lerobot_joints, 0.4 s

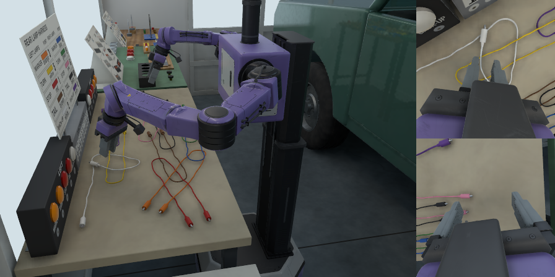R joints 106 110 82 136 -72 -91 54, 400 -410 120, 42 0 -91, 0 -100 0, 94. L joints 81 53 99 102 -73 -87 37, 566 188 74, 28 -20 -94, -61 -80 -1, 26. Torso joints 714. Base. Camera 423 1214 626, -16 -87 -46, -98 18 0
{"right_j1.pos": 106.2, "right_j2.pos": 110.1, "right_j3.pos": 82.2, "right_j4.pos": 135.6, "right_j5.pos": -72.4, "right_j6.pos": -91.2, "right_j7.pos": 53.6, "right_grip.pos": 100, "left_j1.pos": 81.4, "left_j2.pos": 53.4, "left_j3.pos": 98.7, "left_j4.pos": 102.4, "left_j5.pos": -73.5, "left_j6.pos": -87.0, "left_j7.pos": 37.1, "left_grip.pos": 27, "t1.pos": 714.3, "forward.pos": 0.0, "left.pos": 0.0, "turn_left.pos": 0.0}

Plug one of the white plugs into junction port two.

{"right_j1.pos": 106.2, "right_j2.pos": 110.1, "right_j3.pos": 82.2, "right_j4.pos": 135.6, "right_j5.pos": -72.4, "right_j6.pos": -91.2, "right_j7.pos": 53.6, "right_grip.pos": 100, "left_j1.pos": 81.5, "left_j2.pos": 53.3, "left_j3.pos": 98.8, "left_j4.pos": 102.2, "left_j5.pos": -73.6, "left_j6.pos": -86.5, "left_j7.pos": 36.8, "left_grip.pos": 27, "t1.pos": 714.3, "forward.pos": 0.0, "left.pos": 0.0, "turn_left.pos": 0.0}
